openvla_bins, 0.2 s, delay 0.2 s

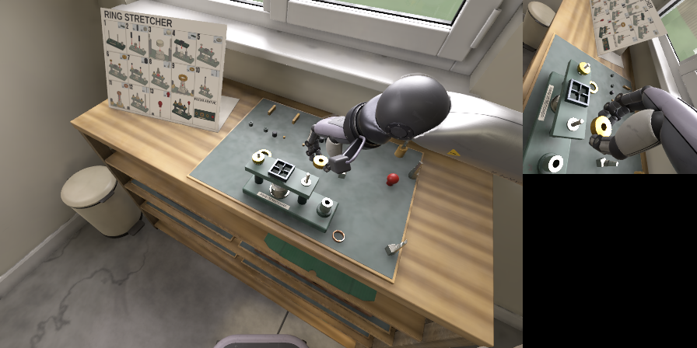R 114 -26 463, 1 62 78, -47 -69 56, 21, tips 12 21 104, 21 55 105, 5 55 105, -9 36 47. Base. Head 0 52. Camera 1333, 0 -62 -78

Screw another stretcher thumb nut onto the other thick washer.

127 130 131 128 126 125 20 128 128 128 128 128 128 128 128 128 128 128 128 128 128 128 128 128
